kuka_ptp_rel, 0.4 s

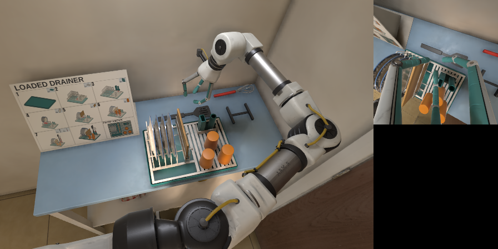R joints 82 70 -75 88 -80 82 -63, 561 -333 181, 16 30 -94, -14 -94 -33, 39, tips 0 -26 199, 22 13 199, -22 13 199. Torso joints 385. Base. Camera -10 -147 899, 51 -16 -84, -22 -97 5

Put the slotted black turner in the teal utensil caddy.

PTP_REL {A1 -10.55, A2 -6.74, A3 0.70, A4 -15.08, A5 12.79, A6 -2.46, A7 -20.14}
GRIP(39.0)
